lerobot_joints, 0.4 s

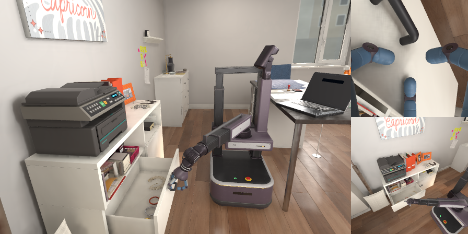R joints 31 112 112 -25 -76 -57, 616 -461 141, 0 -47 -88, 87 43 -23, 45, tips 0 -29 132, 27 15 133, -26 16 133. Torso joints 186. Camera 1621 -249 920, -93 -17 -31, -16 99 -4
{"j1.pos": 31.4, "j2.pos": 112.1, "j3.pos": 112.1, "j4.pos": -24.5, "j5.pos": -76.1, "j6.pos": -57.5, "grip.pos": 32, "thumb_x.pos": 0.0, "thumb_y.pos": -29.4, "thumb_z.pos": 131.9, "index_x.pos": 27.0, "index_y.pos": 15.5, "index_z.pos": 132.8, "middle_x.pos": -26.1, "middle_y.pos": 16.3, "middle_z.pos": 132.6, "t1.pos": 185.9}

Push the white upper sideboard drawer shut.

{"j1.pos": 37.5, "j2.pos": 137.2, "j3.pos": 137.2, "j4.pos": -22.9, "j5.pos": -73.5, "j6.pos": -63.9, "grip.pos": 33, "thumb_x.pos": 0.0, "thumb_y.pos": -32.0, "thumb_z.pos": 132.8, "index_x.pos": 27.1, "index_y.pos": 15.6, "index_z.pos": 132.8, "middle_x.pos": -26.9, "middle_y.pos": 15.9, "middle_z.pos": 132.6, "t1.pos": 186.8}
